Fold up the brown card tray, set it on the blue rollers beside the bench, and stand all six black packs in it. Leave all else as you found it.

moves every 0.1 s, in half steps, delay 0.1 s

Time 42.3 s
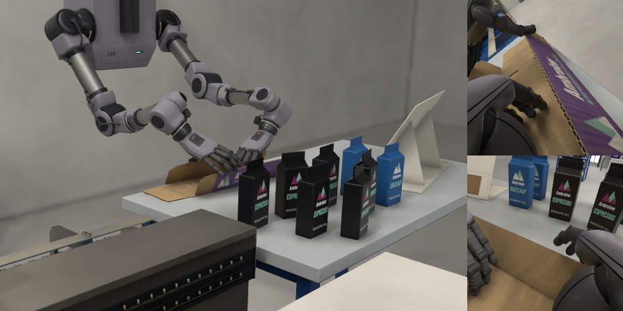C514 R489620709528588538583497444096t514462606i529632605m505633605r481633602l455623584e401595762 L515630741496600501571502570096t515510623i526394624m505392625r484393622l460398603e476571807

R481502538504492490500l500502498 Lm500516504
R481502544504490486500l500502498 Lt500498500
R483502544506490486500t499494493 Lt501498500
R483498540506490486500l500499500
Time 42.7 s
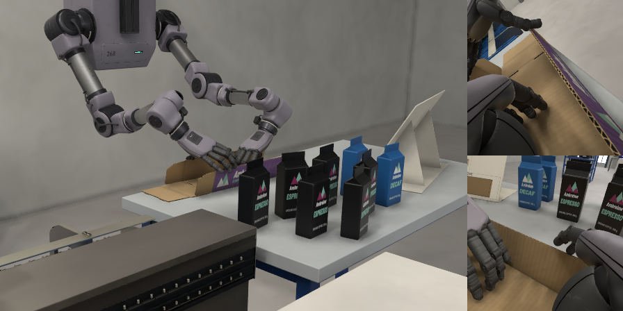C514 R487618713530587540585495448096t514462606i529632605m505634605r481633602l455626581e398597765 L515630741496600501571503570096t515510623i526394624m505393625r484393622l460398603e476571807

R483502536506492490500
R484508526506494498500t500494493l500501499
R486516516508494506500l500501499 Lm500516503
R486518510506492506500
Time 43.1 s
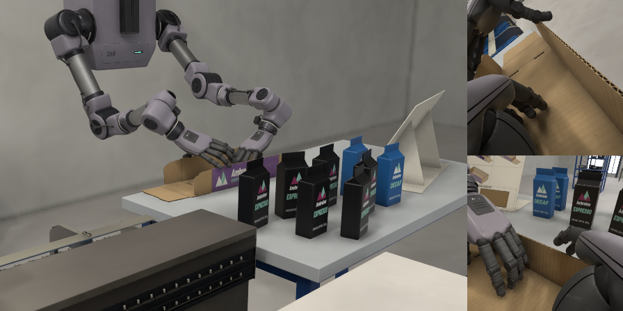C514 R484617719533583545588490454096t514462606i529632605m505633605r481634601l455625581e395600767 L515630741496600500571503570096t515509623i526394624m505393625r484393622l460398603e476571807

R484520506504490506500r500498501
R484524506506488506500t499494494
R484524506506490506500l501498503 L490530518m500516504
Rt496495494r500497502 L490520516
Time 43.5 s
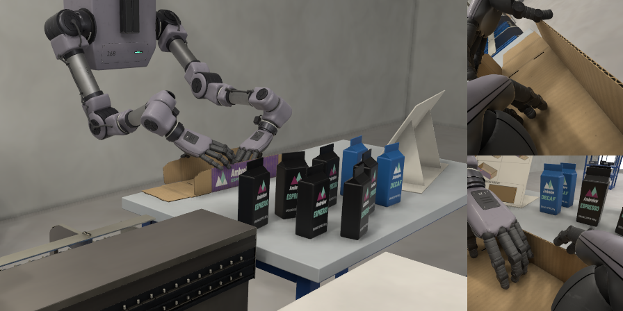C514 R483618719528583548591492460096t517462606i529632605m505635604r481634600l455627579e394599764 L515630741496600501571503570096t516510623i526394624m505393625r484393622l460398603e476571807

Rm500497503r500497503l501497504 L492510514
Rt494495494m500496504r500496503 L494502512t500502500
Rt493495494m500495504r500496504 L494482510t499503500m500515502
Rl500499502 L496446508t499503500m500511501
